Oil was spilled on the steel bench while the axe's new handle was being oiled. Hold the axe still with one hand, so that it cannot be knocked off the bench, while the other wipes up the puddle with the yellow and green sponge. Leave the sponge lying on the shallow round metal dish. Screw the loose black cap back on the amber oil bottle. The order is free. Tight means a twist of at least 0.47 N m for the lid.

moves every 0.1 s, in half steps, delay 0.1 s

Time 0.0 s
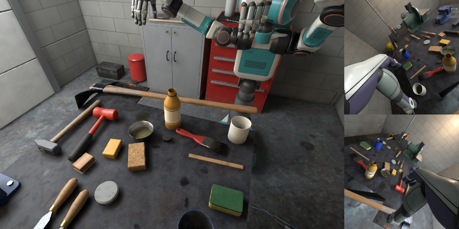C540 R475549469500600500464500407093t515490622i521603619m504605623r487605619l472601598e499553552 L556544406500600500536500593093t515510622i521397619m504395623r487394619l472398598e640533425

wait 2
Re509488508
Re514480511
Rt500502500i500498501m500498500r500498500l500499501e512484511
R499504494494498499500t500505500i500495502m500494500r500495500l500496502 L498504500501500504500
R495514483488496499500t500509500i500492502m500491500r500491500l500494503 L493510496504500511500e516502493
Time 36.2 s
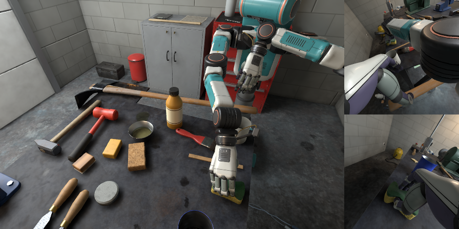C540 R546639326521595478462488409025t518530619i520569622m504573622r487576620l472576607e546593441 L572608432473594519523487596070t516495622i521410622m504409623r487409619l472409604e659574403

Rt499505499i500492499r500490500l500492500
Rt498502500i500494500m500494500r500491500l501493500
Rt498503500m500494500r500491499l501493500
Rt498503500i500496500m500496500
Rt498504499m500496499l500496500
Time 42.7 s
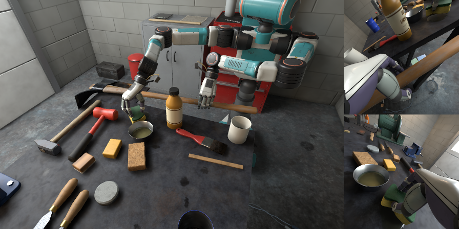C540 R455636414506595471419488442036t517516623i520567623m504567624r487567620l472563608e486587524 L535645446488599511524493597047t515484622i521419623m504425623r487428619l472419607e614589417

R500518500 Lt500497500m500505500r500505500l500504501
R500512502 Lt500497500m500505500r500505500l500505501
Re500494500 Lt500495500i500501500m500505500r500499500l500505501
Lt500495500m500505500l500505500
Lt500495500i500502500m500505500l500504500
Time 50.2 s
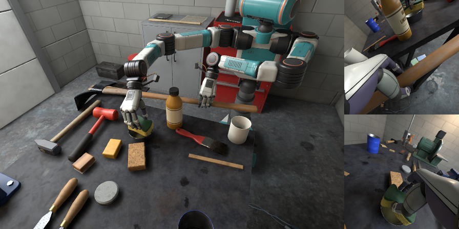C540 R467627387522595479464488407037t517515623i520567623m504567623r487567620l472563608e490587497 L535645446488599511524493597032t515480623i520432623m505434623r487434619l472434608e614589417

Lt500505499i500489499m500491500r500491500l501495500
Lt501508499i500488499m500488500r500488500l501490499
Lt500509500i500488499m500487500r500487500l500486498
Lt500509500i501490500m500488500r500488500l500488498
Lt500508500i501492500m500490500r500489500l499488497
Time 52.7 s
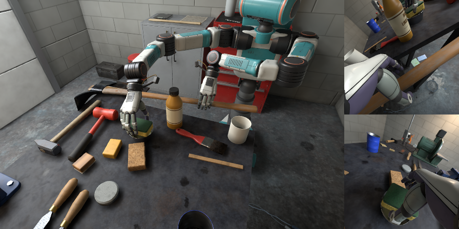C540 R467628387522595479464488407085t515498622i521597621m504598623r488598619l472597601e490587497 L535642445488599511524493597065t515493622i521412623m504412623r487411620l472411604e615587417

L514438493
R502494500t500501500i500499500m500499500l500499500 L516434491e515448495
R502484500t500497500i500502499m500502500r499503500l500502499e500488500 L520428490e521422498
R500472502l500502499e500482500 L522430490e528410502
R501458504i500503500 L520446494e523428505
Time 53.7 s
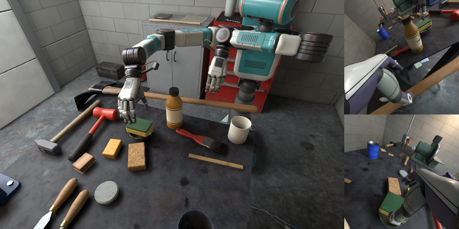C540 R467611388522595479464488407090t515495622i522600620m504600623r487601619l472598600e490580498 L542617442488599511524493597065t515493622i521412623m504412623r487411620l472411604e623563416

R504448509
R503470507
hold
hold
hold
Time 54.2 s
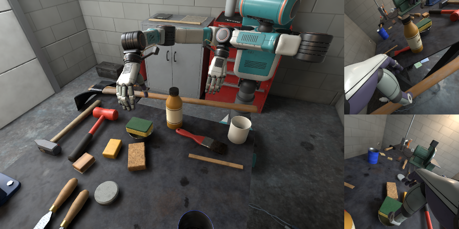C540 R468600390522595479464488407090t515495622i522600620m504600623r487601619l472598600e490576499 L542617441488599511524493597065t515493622i521412623m504412623r487411620l472411604e623563416

L502498502
R500498500
L502496502
L502498502
hold
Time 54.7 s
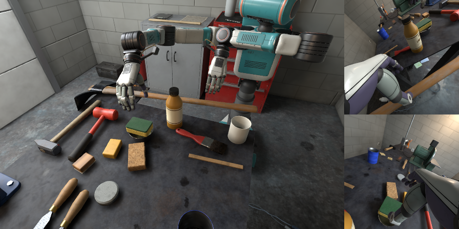C540 R468600390522595479464488407090t515495622i522600620m504600623r487601619l472598600e490576498 L542617442488599511524493597065t515493622i521412623m504412623r487411620l472411604e623563416

hold
hold
hold
hold
hold
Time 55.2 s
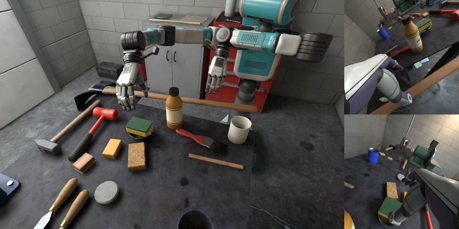C540 R468600390522595479464488407090t515495622i522600620m504600623r487601619l472598600e490576498 L542617442488599511524493597065t515493622i521412623m504412623r487411620l472411604e623563416

hold
hold
hold
hold
hold
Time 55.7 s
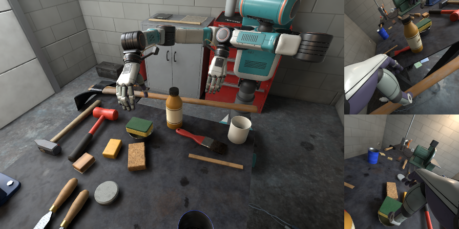C540 R468600390522595479464488407090t515495622i522600620m504600623r487601619l472598600e490576498 L542617442488599511524493597065t515493622i521412623m504412623r487411620l472411604e623563416

hold
hold
hold
hold
hold
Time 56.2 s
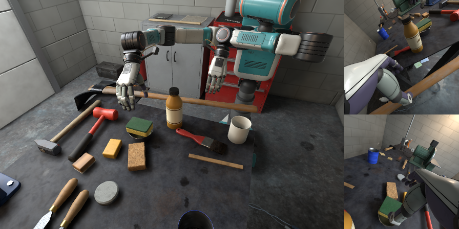C540 R468600390522595479464488407090t515495622i522600620m504600623r487601619l472598600e490576498 L542617442488599511524493597065t515493622i521412623m504412623r487411620l472411604e623563416

done
